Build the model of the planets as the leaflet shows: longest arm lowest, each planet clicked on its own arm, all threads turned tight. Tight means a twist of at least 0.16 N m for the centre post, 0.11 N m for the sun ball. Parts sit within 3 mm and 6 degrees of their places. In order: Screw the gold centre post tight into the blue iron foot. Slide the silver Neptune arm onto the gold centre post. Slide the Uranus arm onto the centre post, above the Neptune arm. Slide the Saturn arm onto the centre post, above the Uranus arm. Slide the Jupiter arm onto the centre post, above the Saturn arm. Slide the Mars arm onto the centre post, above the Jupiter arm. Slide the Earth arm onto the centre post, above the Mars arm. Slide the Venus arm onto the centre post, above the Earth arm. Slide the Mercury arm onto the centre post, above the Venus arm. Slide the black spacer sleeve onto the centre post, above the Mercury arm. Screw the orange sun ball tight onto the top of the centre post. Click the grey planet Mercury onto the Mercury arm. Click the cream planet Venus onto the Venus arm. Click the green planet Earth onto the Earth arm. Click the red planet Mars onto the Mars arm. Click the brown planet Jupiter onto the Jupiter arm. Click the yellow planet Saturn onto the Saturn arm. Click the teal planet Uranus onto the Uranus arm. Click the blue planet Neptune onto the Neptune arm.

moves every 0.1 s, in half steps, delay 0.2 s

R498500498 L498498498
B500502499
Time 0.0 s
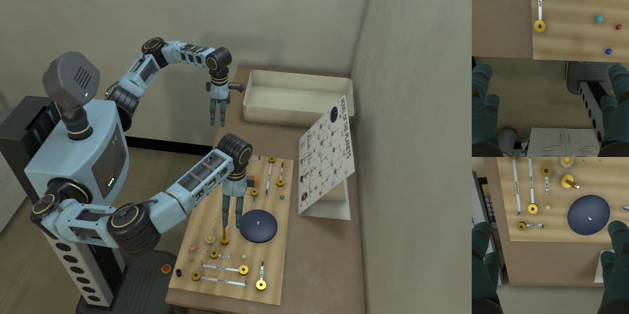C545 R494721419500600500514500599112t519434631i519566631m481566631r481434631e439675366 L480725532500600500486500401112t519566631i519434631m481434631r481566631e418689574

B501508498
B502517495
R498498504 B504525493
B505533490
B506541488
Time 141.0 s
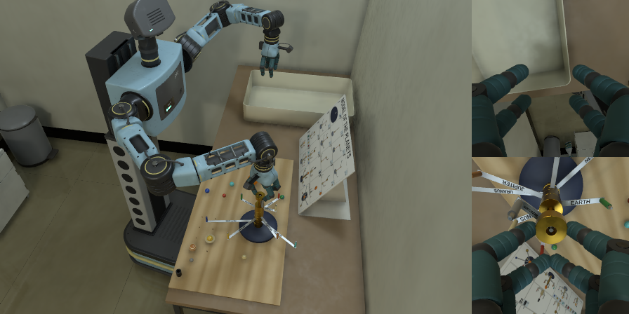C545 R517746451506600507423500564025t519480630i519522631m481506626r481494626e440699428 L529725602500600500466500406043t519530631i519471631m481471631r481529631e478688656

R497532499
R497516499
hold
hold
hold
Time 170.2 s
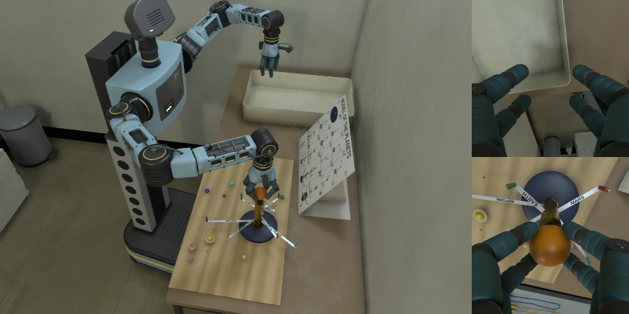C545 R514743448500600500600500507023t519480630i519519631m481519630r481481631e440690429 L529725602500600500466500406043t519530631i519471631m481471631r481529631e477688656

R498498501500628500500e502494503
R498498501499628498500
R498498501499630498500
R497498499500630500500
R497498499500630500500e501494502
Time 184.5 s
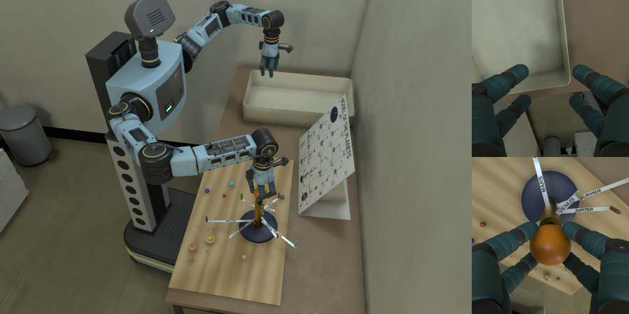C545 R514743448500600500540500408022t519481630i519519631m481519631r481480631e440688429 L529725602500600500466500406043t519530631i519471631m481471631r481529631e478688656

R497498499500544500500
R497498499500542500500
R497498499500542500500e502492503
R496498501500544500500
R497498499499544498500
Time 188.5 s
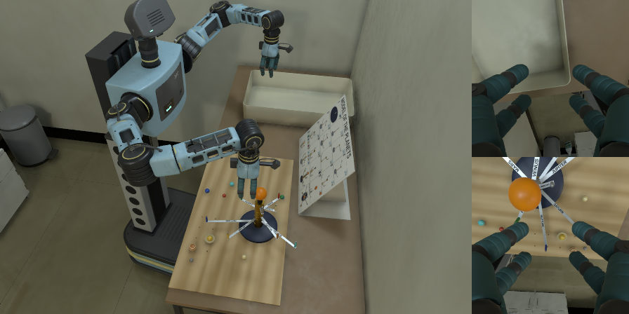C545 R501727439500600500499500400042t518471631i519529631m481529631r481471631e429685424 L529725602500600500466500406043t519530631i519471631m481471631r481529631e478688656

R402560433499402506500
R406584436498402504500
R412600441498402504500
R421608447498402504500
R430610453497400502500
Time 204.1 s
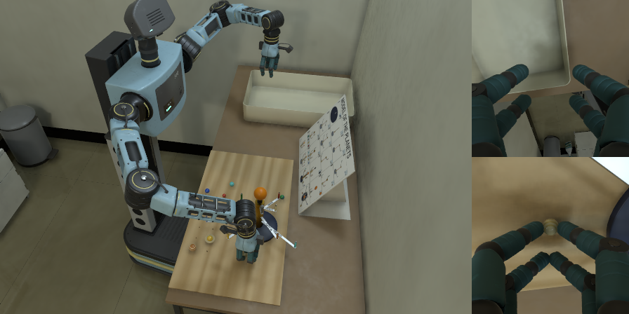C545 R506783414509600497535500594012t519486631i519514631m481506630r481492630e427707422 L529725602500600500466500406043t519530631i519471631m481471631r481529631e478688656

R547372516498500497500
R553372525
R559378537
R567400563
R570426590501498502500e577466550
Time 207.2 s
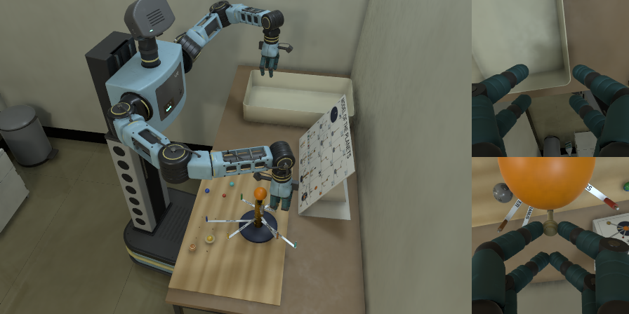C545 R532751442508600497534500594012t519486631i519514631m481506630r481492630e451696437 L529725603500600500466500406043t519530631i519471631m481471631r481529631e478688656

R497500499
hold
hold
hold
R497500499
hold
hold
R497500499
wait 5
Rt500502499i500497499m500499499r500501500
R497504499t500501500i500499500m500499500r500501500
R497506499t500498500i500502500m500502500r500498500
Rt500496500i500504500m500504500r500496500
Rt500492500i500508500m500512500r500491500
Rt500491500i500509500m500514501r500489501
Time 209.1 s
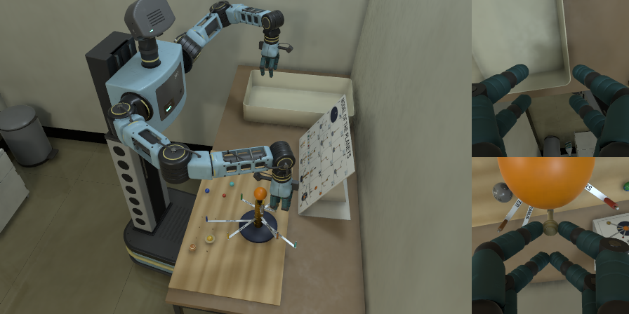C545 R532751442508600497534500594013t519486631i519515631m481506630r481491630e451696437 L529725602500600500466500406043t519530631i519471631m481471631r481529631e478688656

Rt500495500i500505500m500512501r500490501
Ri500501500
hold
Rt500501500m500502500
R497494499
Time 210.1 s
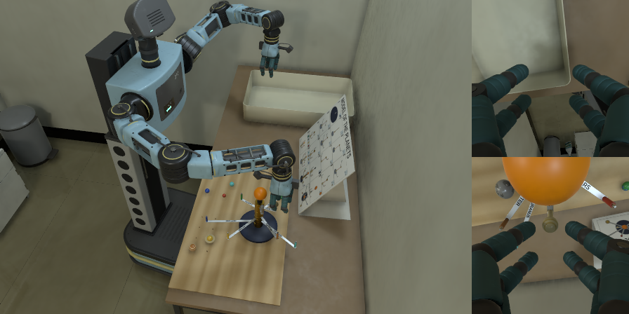C545 R532748442508600497534500594029t519478631i519523631m481522631r481478631e451696437 L529725602500600500466500406043t519530631i519471631m481471631r481529631e478688656

R509494610496490486500
R511524623496492486500e518504519
R509552621496492483500
R509578610496494483500
R509596593498494482500
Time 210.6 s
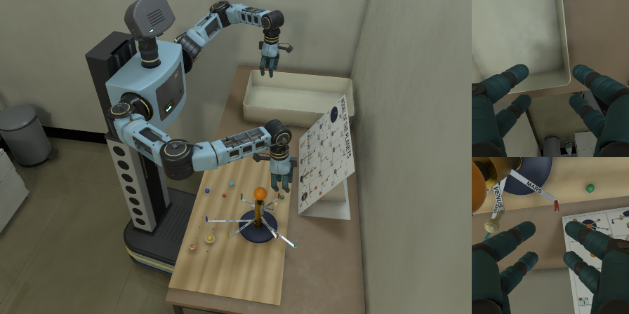C545 R534747462517598494528501596029t519478631i519523631m481522631r481478631e452694438 L529725602500600500466500406043t519530631i519471631m481471631r481529631e478688656

R512612572498492479500
R512618550498490479500
R513614527498488479500e505550511
R512598511499488484500
R510572501499492488500
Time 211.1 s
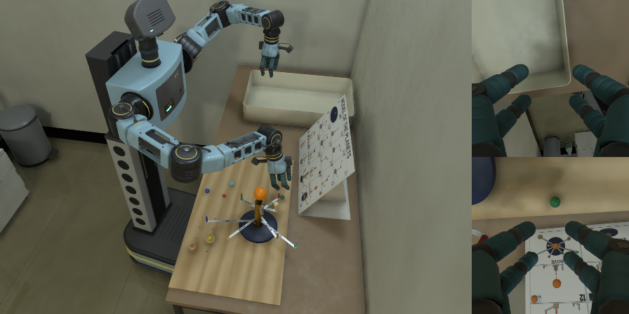C545 R538768479530595493522500597029t519478631i519523631m481522631r481478631e457703443 L529725603500600500466500406043t519530631i519471631m481471631r481529631e478688656

R507546496
R504522495499498496500
hold
hold
hold
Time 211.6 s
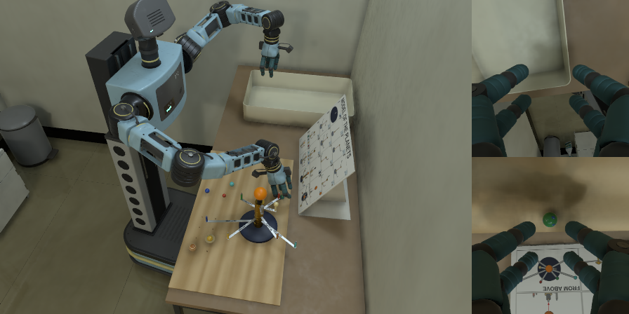C545 R540781480536593494518500598029t519478631i519523631m481522631r481478631e457709445 L529725602500600500466500406043t519530631i519471631m481471631r481529631e478689656

R501508497
R505518497
R508526497
R506526498
R503516498
hold
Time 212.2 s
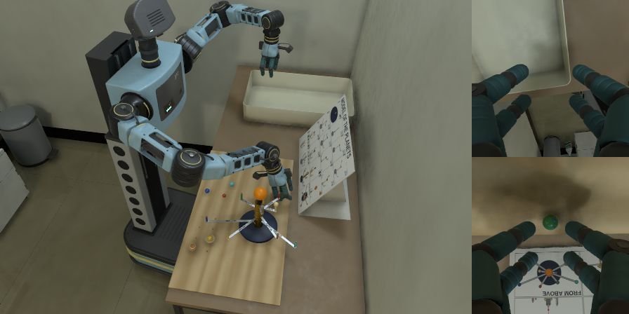C545 R541784480537593494517500598029t519478631i519523631m481522631r481478631e458711446 L529725603500600500466500406043t519530631i519471631m481471631r481529631e478689656

hold
R497500499
hold
Rt500505500i500494500m500495500r500505500
hold
Rt500505500i500494500m500495500
Rt500505500i500494500m500495500r500505500
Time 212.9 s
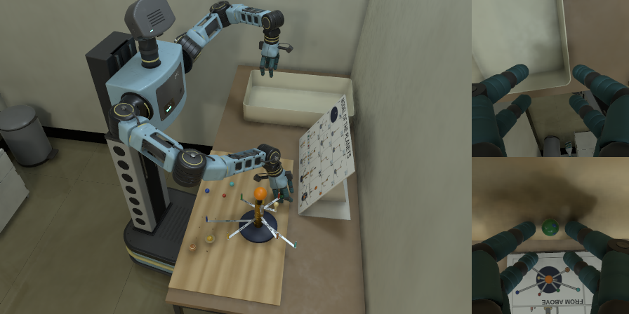C545 R542786480537593494517500598027t519479631i519522631m481522631r481479631e458712447 L529725603500600500466500406043t519530631i519471631m481471631r481529631e478689656

Rt500505500i500494500m500495500r500504500
Rt500505500i500494500m500495500r500504500
Rt500500499i500499499m500495500r500504500
Rt500503499i500496499m500499500r500501500
Rt500505498i500492497m500496498r500504498
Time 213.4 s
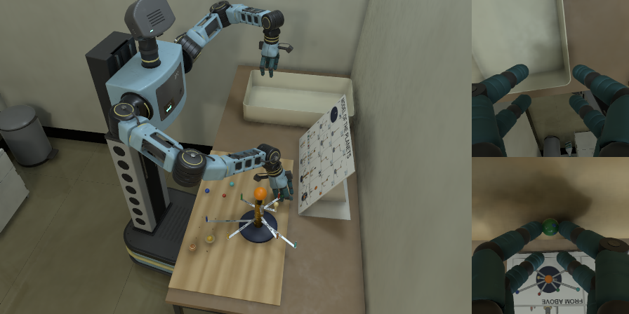C545 R542786480537593494517500598014t519485632i519515632m481514631r481486631e458712447 L529725603500600500466500406043t519530631i519471631m481471631r481529631e478689656

hold
R497498499
R497492499r500501500
R497482499
R492466498
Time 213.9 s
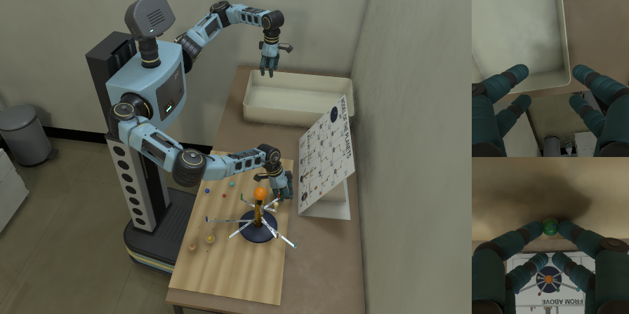C545 R542786480537593494517500598013t519486631i519515632m481509629r481490629e458712447 L529725603500600500466500406043t519530631i519471631m481471631r481529631e478689656

R484448498
R466424496
R449404496e471452457
R430390489499502498500e456444445
R419384484e446440442
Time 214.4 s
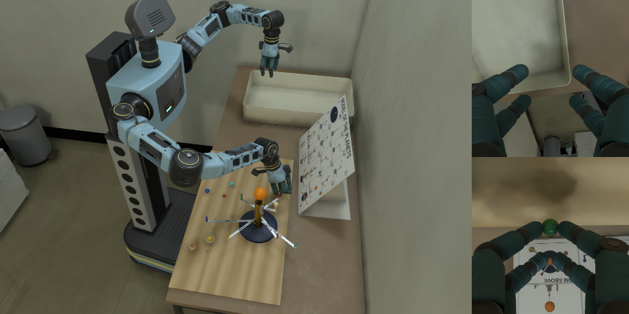C545 R539776480537593493517500598013t519486631i519515632m481509629r481490630e456708443 L529725603500600500466500406043t519530631i519471631m481471631r481529631e478689656

R410388474e434446441
R405394463
R401412446
R400430430
R406462418
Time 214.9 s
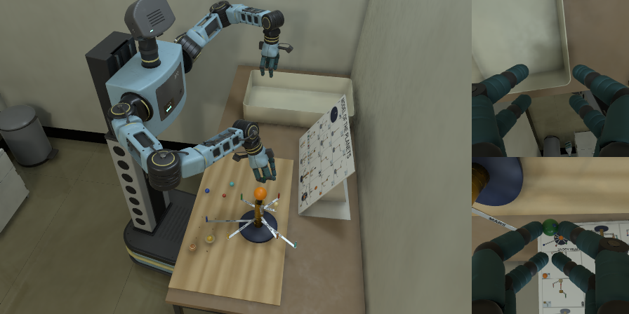C545 R521752475539592493518500598013t519486631i519515632m481509629r481490630e443697430 L529725603500600500466500406043t519530631i519471631m481471631r481529631e478689656

R418488418501500504500
R441510434
R464520457
R483516478
hold
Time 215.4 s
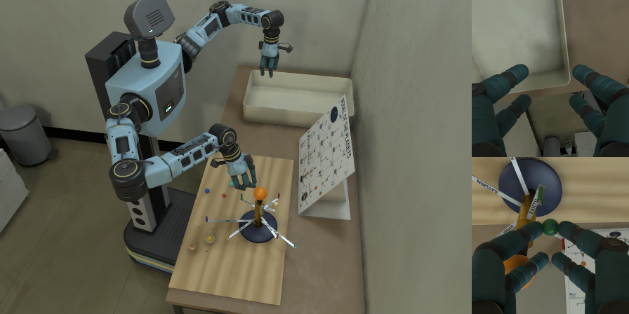C545 R504746459538592493518500598013t519486631i519515632m481509629r481490630e421695420 L529725602500600500466500406043t519530631i519471631m481471631r481529631e478689656

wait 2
R497500499
R496502501
R496506501
R496510501
R496512501
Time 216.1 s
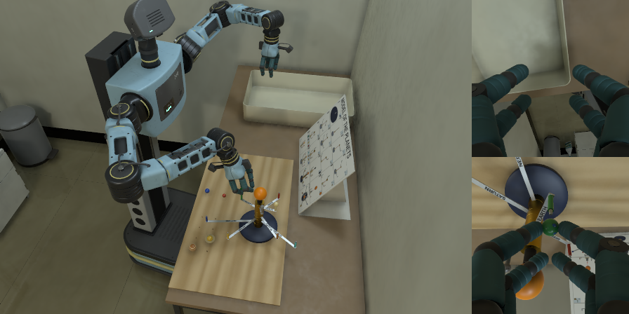C545 R503748458537593493518500598013t519486631i519515632m481509629r481490630e418696419 L529725602500600500466500406043t519530631i519471631m481471631r481529631e478688656

R496512501
R497512499
R497512499
R497512499500498500500
R498512501
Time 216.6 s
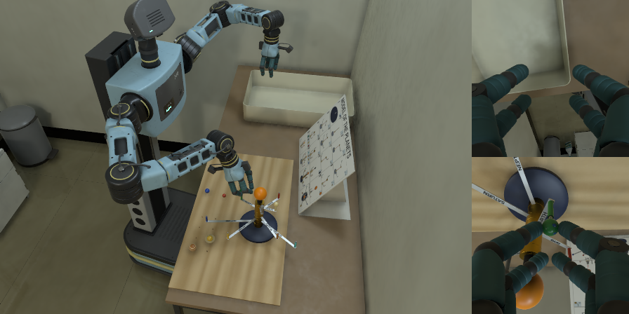C545 R502751458537593493518500598013t519486631i519515632m481509629r481490630e418697419 L529725602500600500466500406043t519530631i519471631m481471631r481529631e478688656

R497510502
R497510502
R496510501
hold
hold
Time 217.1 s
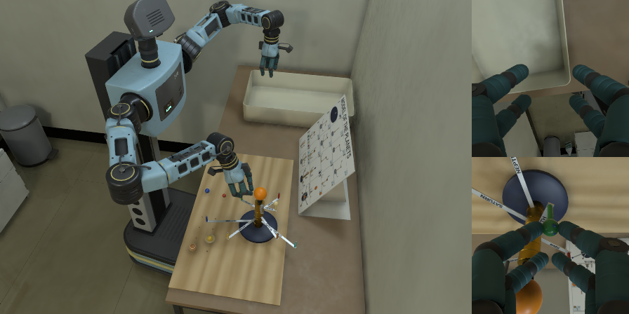C545 R502753458537593493517500598013t519486631i519515632m481509629r481490630e418698419 L529725602500600500466500406043t519530631i519471631m481471631r481529631e478688656

hold
R499500498
hold
hold
hold
R497500499
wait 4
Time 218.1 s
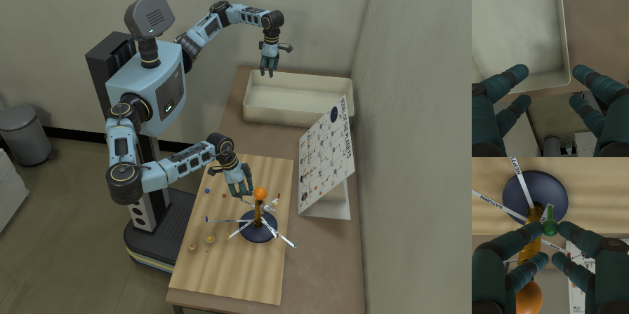C545 R502753458537593493517500599013t519486631i519515632m481509629r481490630e418698419 L529725602500600500466500406043t519530631i519471631m481471631r481529631e478688656

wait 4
Rt500502499i500495498
R497504499t500501500i500499500
R498506501t500498500i500502500m500502500r500498500
Rt500496500i500504500m500504500r500496500
Rt500493500i500507500m500508501r500492501
Rt500495500m500509501r500492501
R497500499i500503499m500508501r500493501
Rm500505501
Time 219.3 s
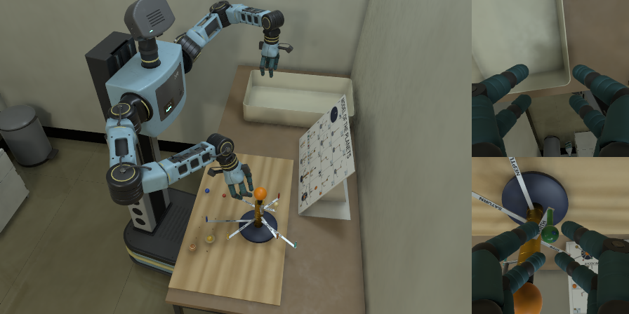C545 R502754458537593493517500598024t519480631i519520632m481514630r481485630e418698419 L529725602500600500466500406043t519530631i519471631m481471631r481529631e478688656

R497494499m500503501
R496480501i500499500
R491468504501500502500r500499500
R482466517501498504500
R471474536502494511500
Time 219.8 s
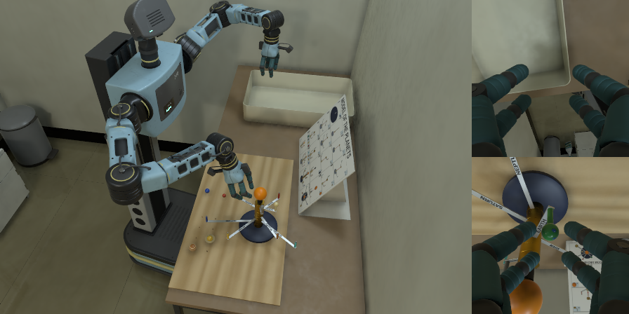C545 R502753458537593493517500599027t519479631i519521631m481520631r481480631e418698419 L529725602500600500466500406043t519530631i519471631m481471631r481529631e478688656

R456492563503488519500
R447518579503484527500
R451552581503482527500
R459586571503484527500
R467612558503488522500e551532519
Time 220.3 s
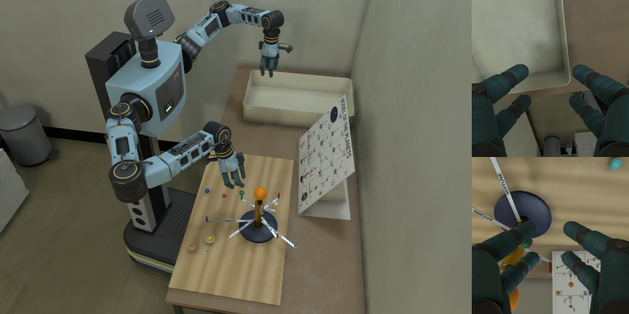C545 R494751469526596497510500599026t519479631i519521631m481520631r481479631e421697420 L529725602500600500466500406043t519530631i519471631m481471631r481529631e478688656

R474622547502490521500
R478618539501492516500
R482600531501494512500
R487574521502496506500
R492546513
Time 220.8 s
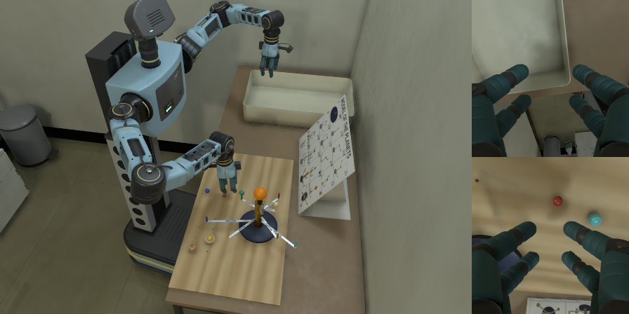C545 R488775481511599500502500600026t519479631i519521631m481521631r481479631e432703424 L529725602500600500466500406043t519530631i519471631m481471631r481529631e478688656

R493522504
hold
hold
hold
R500508500
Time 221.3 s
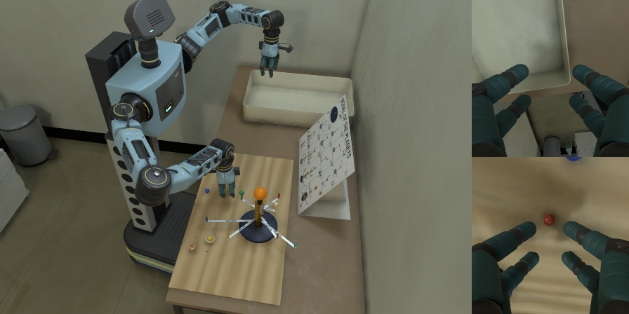C545 R487783483509600500501499600026t519479631i519521631m481521631r481479631e434708426 L529725602500600500466500406043t519530631i519471631m481471631r481529631e478688656

R502518499498500501500
R502526499
R499526498
R499518498
hold
hold
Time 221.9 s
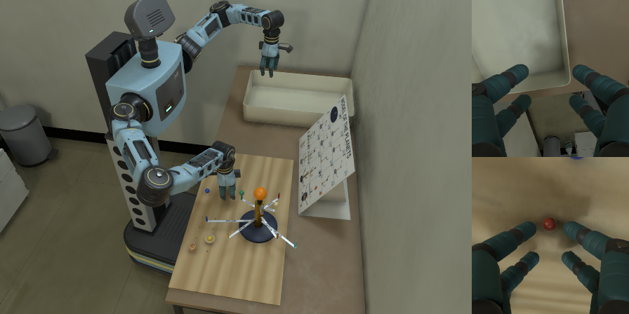C545 R487786483508600500501500600026t519479631i519521631m481521631r481479631e435710426 L529725602500600500466500406043t519530631i519471631m481471631r481529631e478688656

hold
Rt500505500i500495500m500495500r500504500
hold
Rt500505500i500495500m500495500r500504500
Rt500505500i500495500m500495500r500504500
Rt500505500i500495500m500495500r500504500
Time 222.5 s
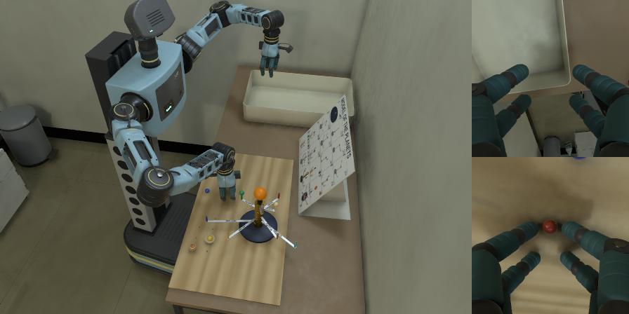C545 R487787483508600500501500600020t519482631i519518631m481518631r481482631e436710427 L529725602500600500466500406043t519530631i519471631m481471631r481529631e478688656

Rt500505500i500495500m500495500r500504500
Rt500506500i500495500m500495500r500504500
Rt500500499i500500499m500495500r500504501
Rt500500499i500500499m500495500r500504500
Rm500495500r500505500
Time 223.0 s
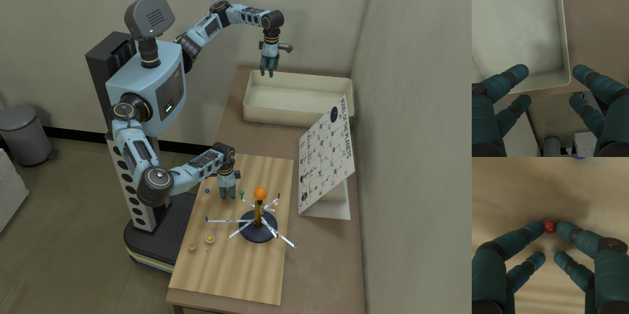C545 R487787483508600500501500600011t519487632i519514632m481511631r481487631e436710427 L529725602500600500466500406043t519530631i519471631m481471631r481529631e478688656

Rr500505500
Rr500505500
Rt500502499i500497499m500496498r500503498
Rt500503499i500495498m500495497r500504497
Rt500504499m500494497
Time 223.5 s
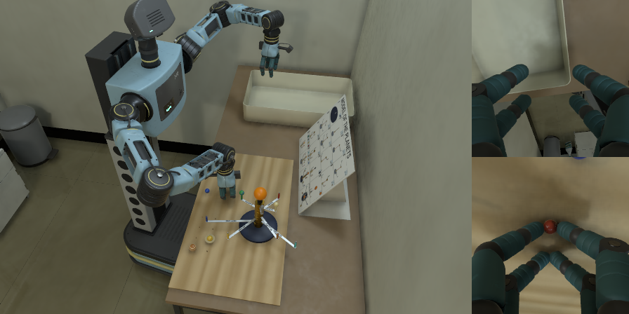C545 R487787483508600500501500600012t519486631i519514631m481506632r481493632e436710427 L529725602500600500466500406043t519530631i519471631m481471631r481529631e478688656

R497492499t500503499
R499482498i500495499
R508466497
R518450495
R543428488499500503500e518466505
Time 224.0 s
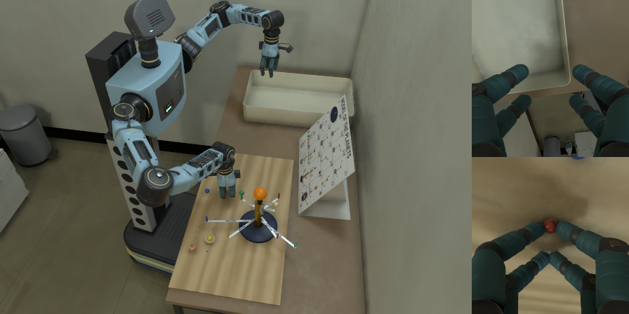C545 R487786483508600500501500600010t519487631i519514631m481505631r481492630e435710426 L529725602500600500466500406043t519530631i519471631m481471631r481529631e478688656

R565412483501500504500e529456512
R585398476501500504500
R594394475501500504500
R599394472
R603402467500500500500
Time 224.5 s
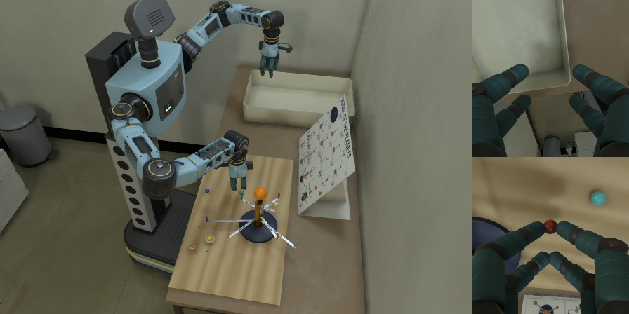C545 R499769479506600500501500600010t519487631i519513631m481505631r481492630e439703428 L529725602500600500466500406043t519530631i519471631m481471631r481529631e478688656

R610420455499500496500
R616444446500500493500
R614470440500498493500
R605492441498498494500e548496554
R578506455
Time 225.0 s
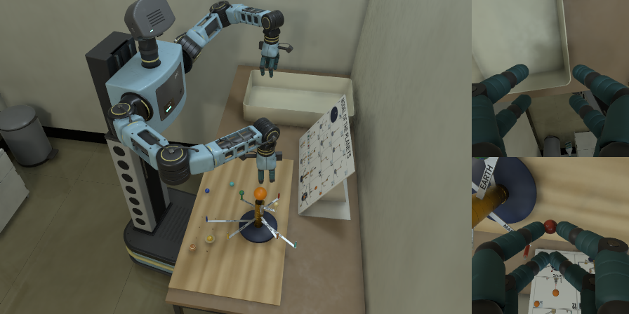C545 R523751471506600501501499600010t519487631i519513631m481505631r481492630e450697435 L529725602500600500466500406043t519530631i519471631m481471631r481529631e478689656

R549514469497500495500
R522512483
hold
hold
hold
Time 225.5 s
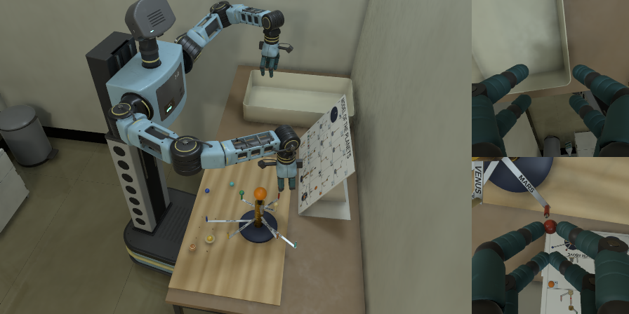C545 R537752463508600501500499600010t519487631i519513631m481505631r481492630e458697444 L529725603500600500466500406043t519530631i519471631m481471631r481529631e478689656

hold
R497500499499500498500
R497502499
R496506498
R497510495
R496512493
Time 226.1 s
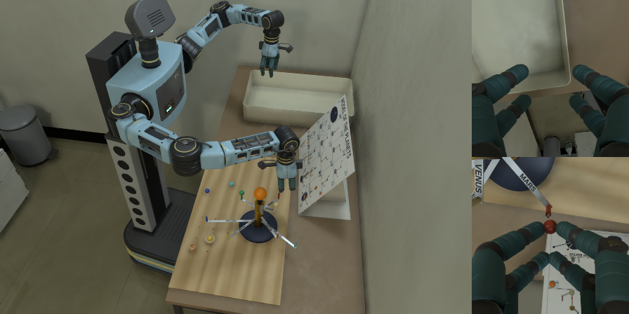C545 R537753463509600500500500600010t519487631i519513631m481505631r481492630e458697444 L529725603500600500466500406043t519530631i519471631m481471631r481529631e478689656

R495512496
R496510498
R497510499
R497510499
R497512499
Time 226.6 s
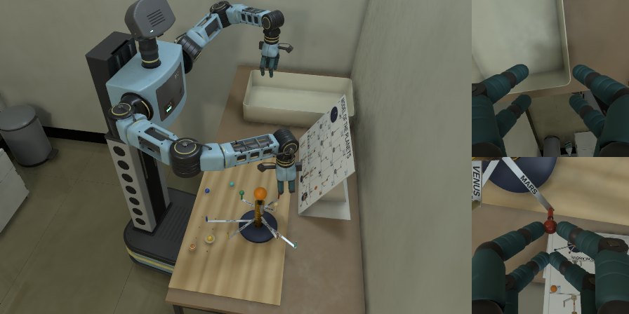C545 R537755462509600500500500600010t519487631i519513631m481505631r481492630e457698444 L529725602500600500466500406043t519530631i519471631m481471631r481529631e478689656

R497512499
R497512499
R498512501
R498512501
R500512500
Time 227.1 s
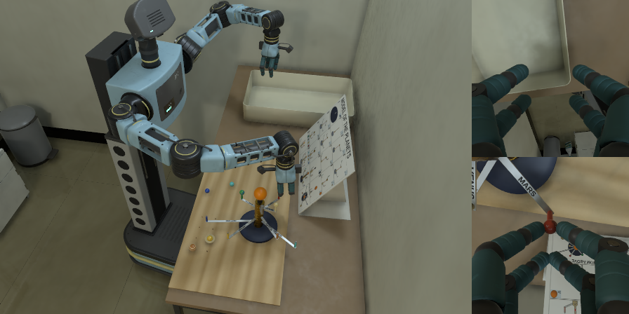C545 R537758462509600500500500600010t519487631i519513631m481505631r481492630e457699444 L529725602500600500466500406043t519530631i519471631m481471631r481529631e478689656

hold
hold
hold
R499500498
hold
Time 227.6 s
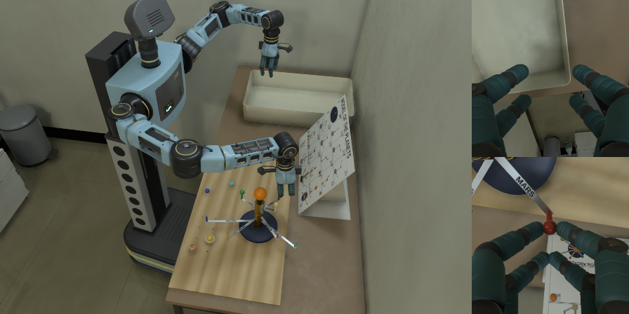C545 R537759462509600500500500600010t519487631i519513631m481505631r481492630e458700444 L529725603500600500466500406043t519530631i519471631m481471631r481529631e478689656

hold
hold
R497500499
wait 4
R497502499t500501500i500498499m500498499r500502499
R497506499t500499500i500501500m500501500r500499500
Rt500498500i500503500m500503500r500498500
Rt500496500i500505500m500504500r500496500
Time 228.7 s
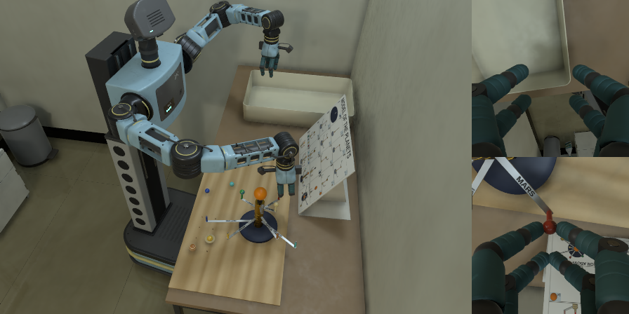C545 R537759462509600500500500600010t519486631i519513631m481505631r481492630e458700444 L529725602500600500466500406043t519530631i519471631m481471631r481529631e478689656

Rt500488500i500512500m500517500r500486500
Rm500519500r500484500
R497498499
hold
hold
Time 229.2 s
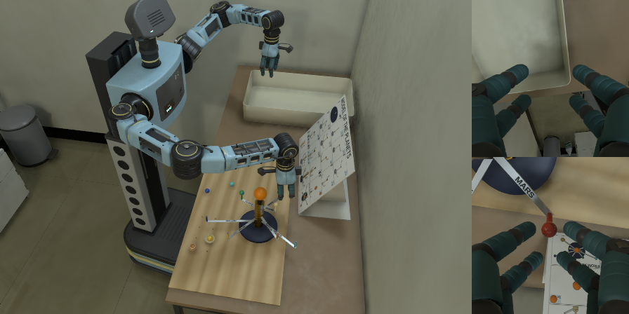C545 R537760462509600500500500600031t519476631i519523631m481518631r481481631e458700444 L529725602500600500466500406043t519530631i519471631m481471631r481529631e478689656

Rr500498500
R497490499
R496474498
R488450501502502499500
R478428503501506497500
